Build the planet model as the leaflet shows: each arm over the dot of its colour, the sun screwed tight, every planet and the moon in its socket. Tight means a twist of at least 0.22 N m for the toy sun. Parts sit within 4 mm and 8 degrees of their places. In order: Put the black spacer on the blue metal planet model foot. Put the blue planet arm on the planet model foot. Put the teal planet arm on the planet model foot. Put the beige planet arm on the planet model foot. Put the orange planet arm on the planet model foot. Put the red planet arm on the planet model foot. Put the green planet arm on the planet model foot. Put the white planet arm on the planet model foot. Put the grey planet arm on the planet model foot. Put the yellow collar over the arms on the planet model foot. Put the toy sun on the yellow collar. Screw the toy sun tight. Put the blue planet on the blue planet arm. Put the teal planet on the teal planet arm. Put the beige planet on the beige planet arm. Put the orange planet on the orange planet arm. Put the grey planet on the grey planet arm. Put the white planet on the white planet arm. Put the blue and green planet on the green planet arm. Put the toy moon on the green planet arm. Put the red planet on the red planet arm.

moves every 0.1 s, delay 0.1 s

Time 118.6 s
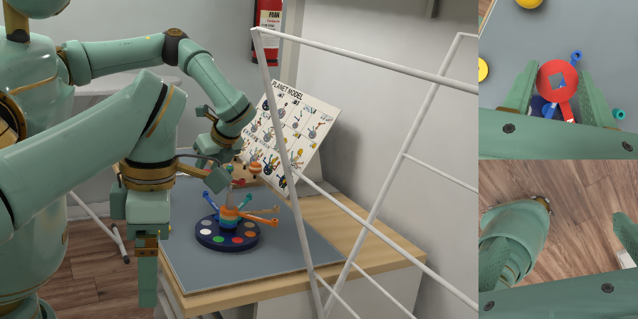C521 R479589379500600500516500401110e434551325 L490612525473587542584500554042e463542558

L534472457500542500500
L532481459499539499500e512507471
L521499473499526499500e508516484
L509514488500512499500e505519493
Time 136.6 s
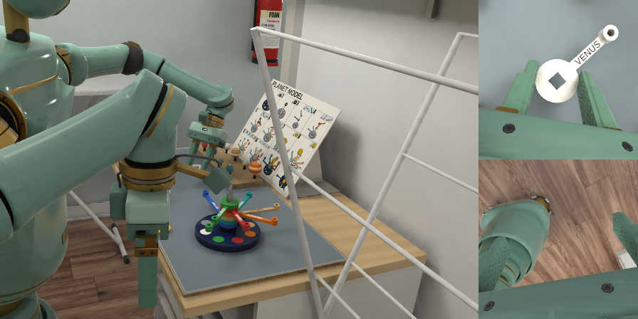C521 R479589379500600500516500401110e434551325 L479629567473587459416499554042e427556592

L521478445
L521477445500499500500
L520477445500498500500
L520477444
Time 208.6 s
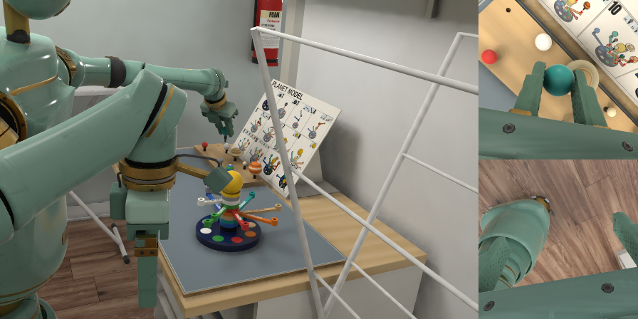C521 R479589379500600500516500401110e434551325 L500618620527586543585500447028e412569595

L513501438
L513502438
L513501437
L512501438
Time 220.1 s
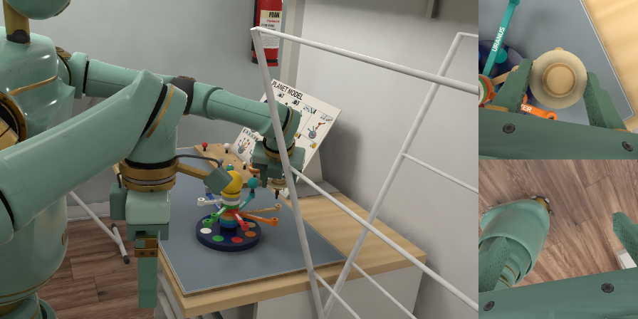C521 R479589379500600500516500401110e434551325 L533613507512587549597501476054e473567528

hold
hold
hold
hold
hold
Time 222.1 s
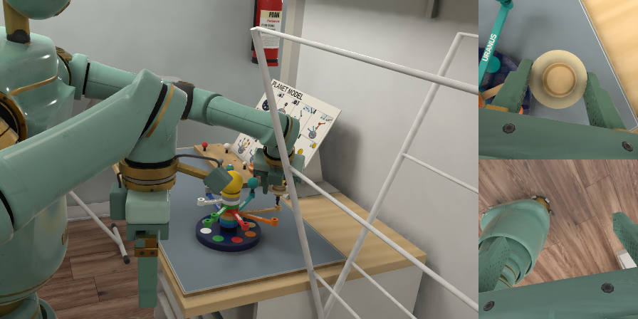C521 R479589379500600500516500401110e434551325 L535618512512587548597500475054e472570531

L501500506
L501500506
L501500505
L501501505
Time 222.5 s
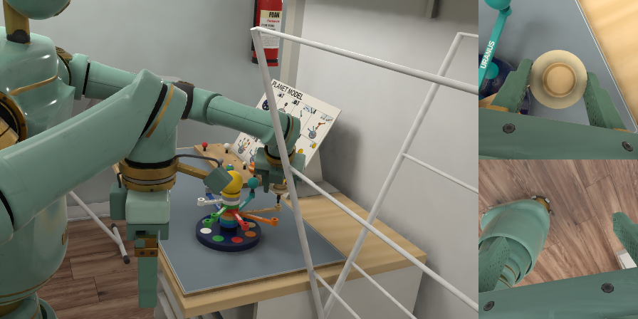C521 R479589379500600500516500401110e434551325 L535618515512587548597500475054e471570532

L500501506
L500502505
L500504502
L500505501
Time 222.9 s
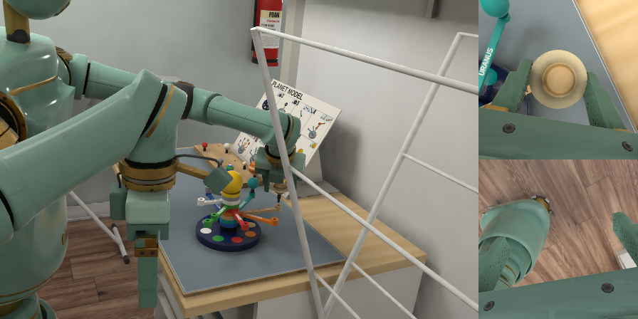C521 R479589379500600500516500401110e434551325 L536619517512587548597500475054e471570534

L500505500
L499505500
L499505500
L500505500
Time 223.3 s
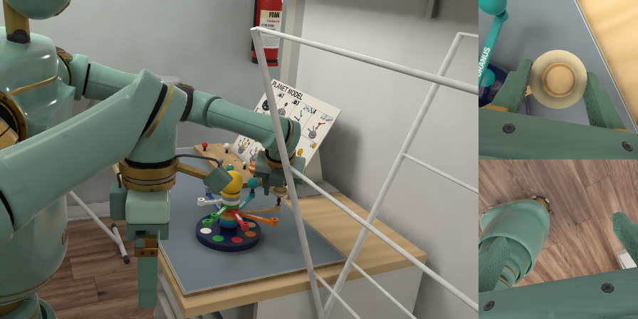C521 R479589379500600500516500401110e434551325 L536621517512587548597500475054e471572533

L500505500
L499505500
L499504500
hold
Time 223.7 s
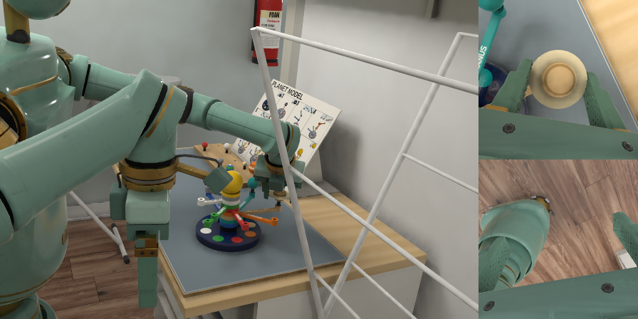C521 R479589379500600500516500401110e434551325 L536623517512587548597500475054e471573533

L500500500500500500500
hold
hold
hold
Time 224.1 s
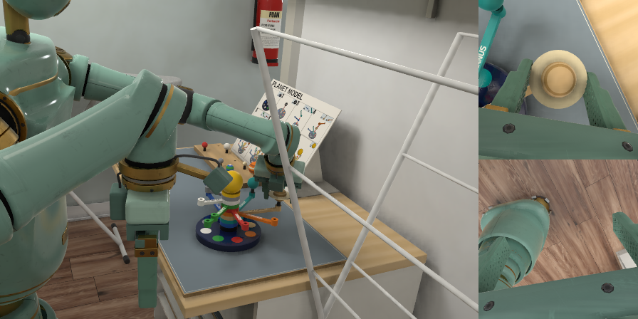C521 R479589379500600500516500401110e434551325 L536623517512586549597500475054e471573533

hold
hold
L499500501500500500514
L499500501499500500500
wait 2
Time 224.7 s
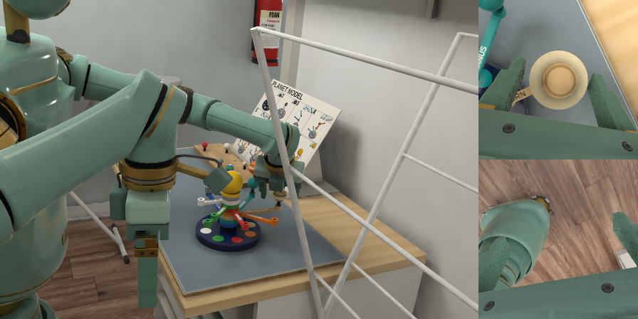C521 R479589379500600500516500401110e434551325 L536624517512587548597500475068e471573533

hold
hold
L499490500
L499480501
L498475509500502500500
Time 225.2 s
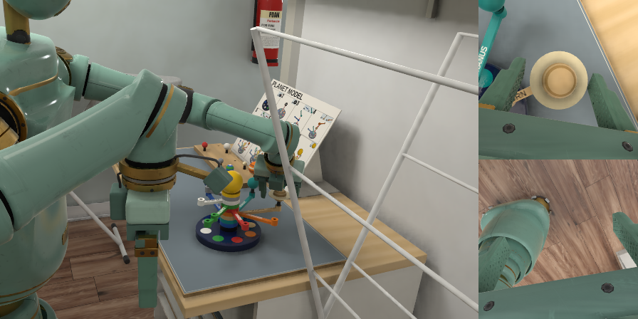C521 R479589379500600500516500401110e434551325 L536622517512587548597500475068e471572534

L496476520500506500500
L493488536500509501500
L491501549500512501497
L491507554500514500500
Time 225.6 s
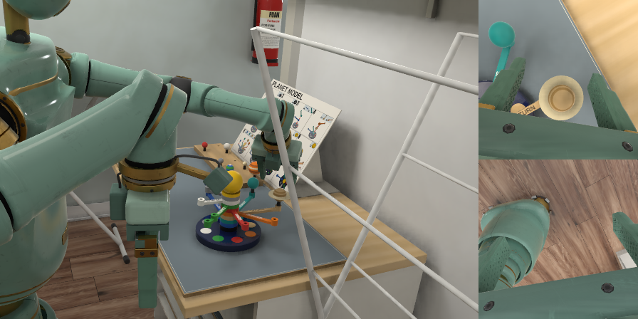C521 R479589379500600500516500401110e434551325 L534613526516587547594500467068e468569545

L490508555500515500500
L490507554500514500500
L490507554500514499500
L490507554500515499500
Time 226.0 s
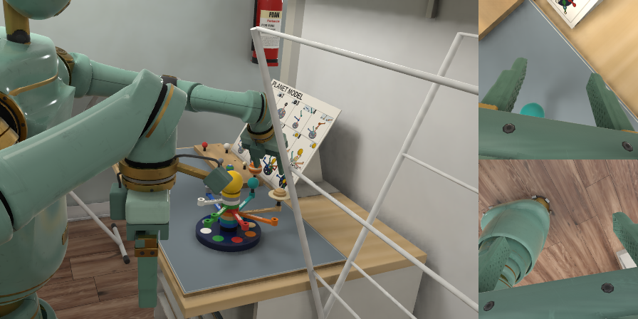C521 R479589379500600500516500401110e434551325 L530617550526587542585500448065e456574566

L490507553501514500497
L490507551501513500500
L491506547500513500500
L493504536500510499500
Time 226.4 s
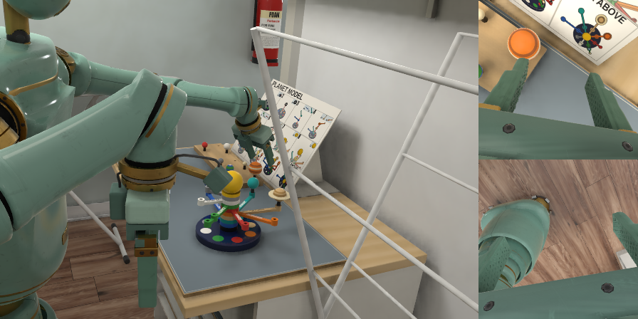C521 R479589379500600500516500401110e434551325 L526620573534587536572500431062e440575581

L495503524500506499500
L497502511500503500500
hold
hold
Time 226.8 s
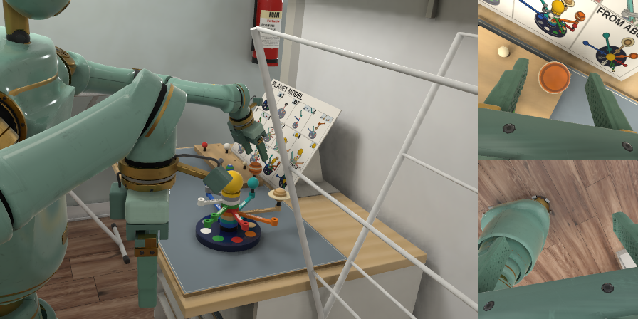C521 R479589379500600500516500401110e434551325 L524622585538587532564500423062e433574586

hold
hold
L500499499
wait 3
L500507500
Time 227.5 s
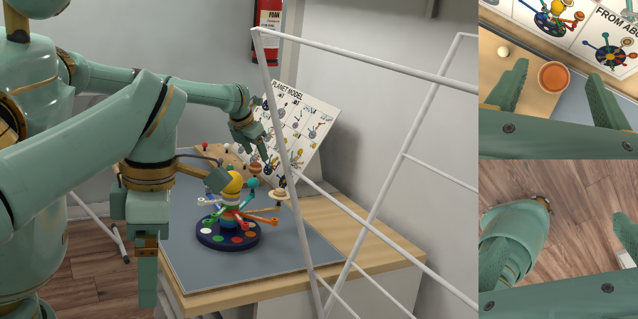C521 R479589379500600500516500401110e434551325 L524621585538587532564500423062e433574586

L500515500
L500521500500501500500
L499523501
L499520501
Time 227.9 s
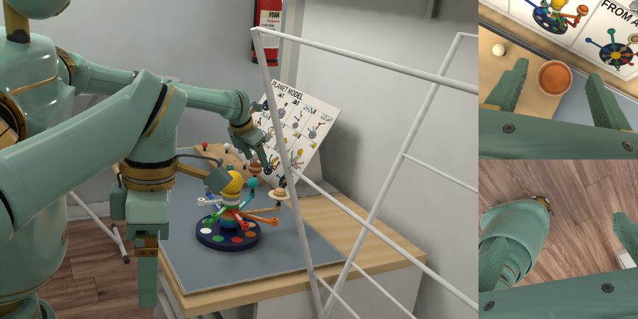C521 R479589379500600500516500401110e434551325 L524627585538587532564500423062e433577585

L499515500
L499508500
hold
hold
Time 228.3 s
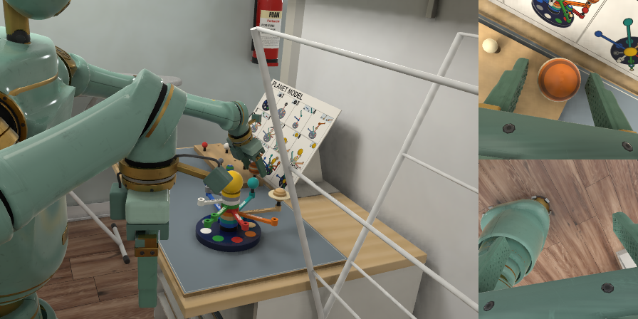C521 R479589379500600500516500401110e434551325 L524634585539587532563500423062e433579584

L500500500500500500460
L500500500500500500460
L500499500500500500460
L499499500500500500490
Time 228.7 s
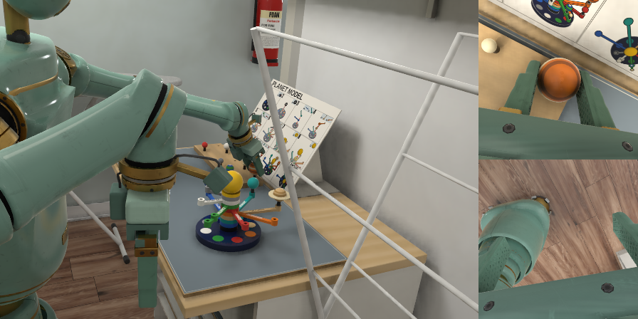C521 R479589379500600500516500401110e434551325 L524634585538587532563500423039e433579584

L499499500500500500490
L500500500500500500490
L500499500
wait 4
L500494500
L500487500
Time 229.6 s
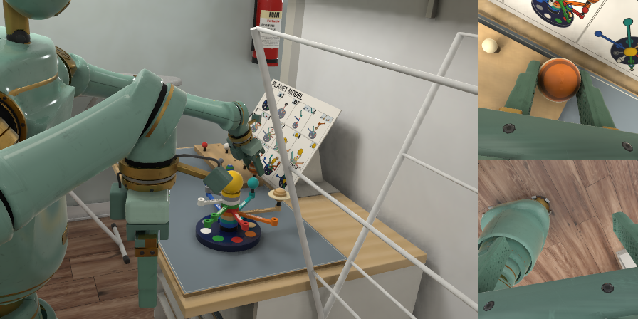C521 R479589379500600500516500401110e434551325 L524634585538587532563500423039e433579584

L499476500
L499465499
L500455491
L501454480e508481501
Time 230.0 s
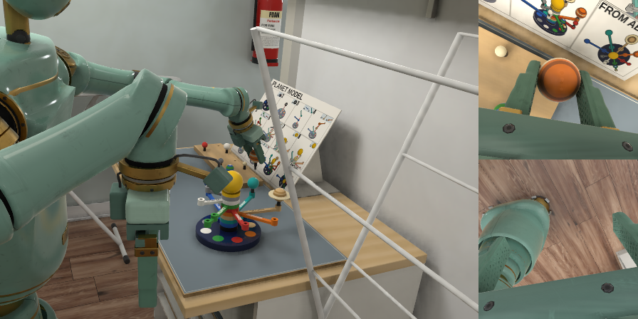C521 R479589379500600500516500401110e434551325 L524622584539587532563500423039e433576585

L501466463
L501482448
L501492440
L502495438
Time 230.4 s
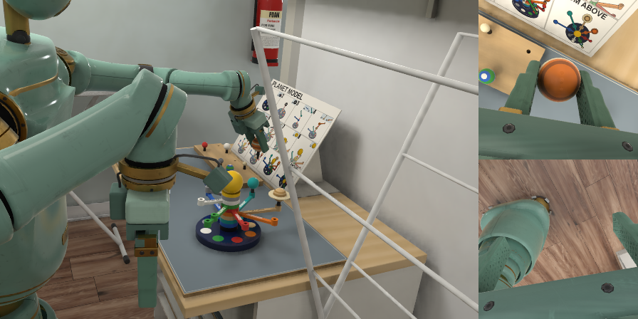C521 R479589379500600500516500401110e434551325 L524609566539586532564500423039e438570583

L502496438
L501496438
L501496439
L500496440
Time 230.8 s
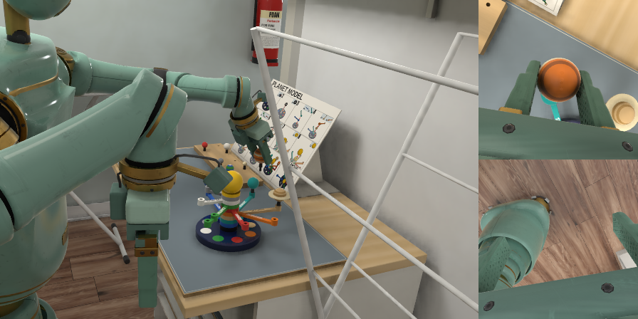C521 R479589379500600500516500401110e434551325 L525608539539586532564500423039e451570573

L501496440
L501496440
L501496440
L501496441
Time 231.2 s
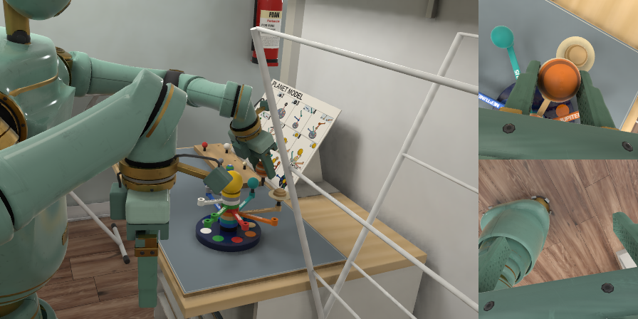C521 R479589379500600500516500401110e434551325 L526606512539586532564500423039e463568557

L500503444
L500510452500500500500
L500516469
L500519487
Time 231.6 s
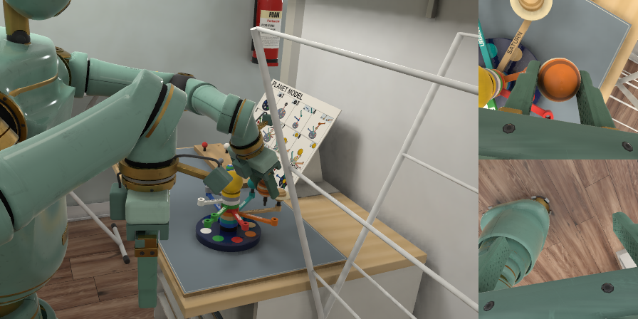C521 R479589379500600500516500401110e434551325 L526609490538586533564501423039e471566537

L499513498
L499504500
hold
hold
hold
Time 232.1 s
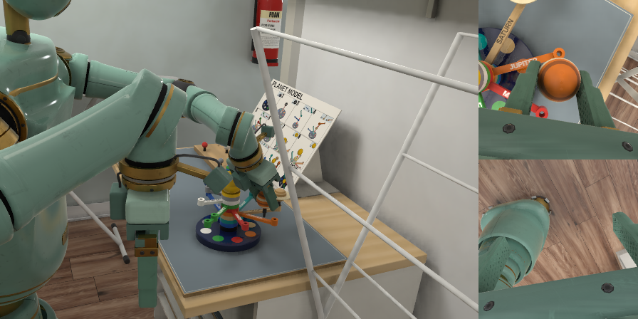C521 R479589379500600500516500401110e434551325 L526613488539586532564500423039e471569534

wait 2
L500500501
hold
L499499501
hold
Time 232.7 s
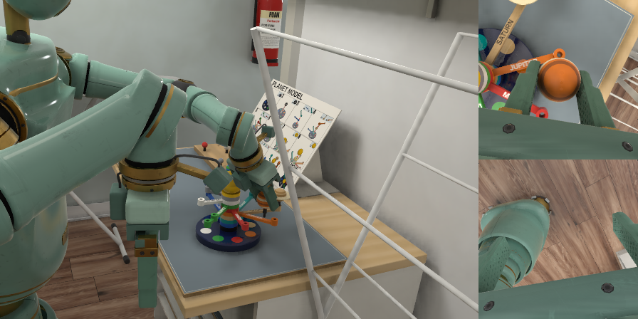C521 R479589379500600500516500401110e434551325 L526613488539587532564500423039e471569534

hold
L501500501
L503500502
L504500503
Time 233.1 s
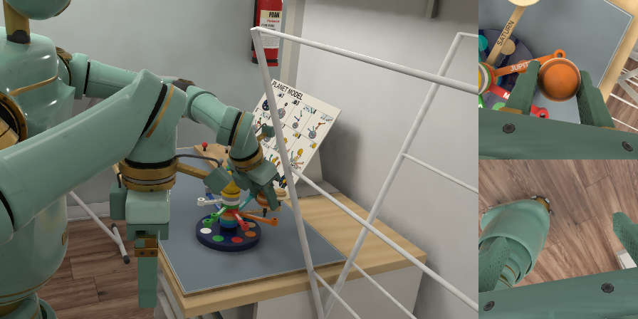C521 R479589379500600500516500401110e434551325 L526613489539587532564500423039e471569535

L504500503
L504500504
L504500504
L504500504
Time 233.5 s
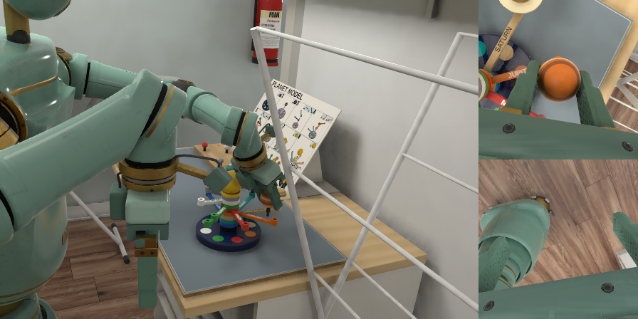C521 R479589379500600500516500401110e434551325 L528614490538587532564500423039e471570535

L504500503500500499500
L504500503
L503500504
L503500504
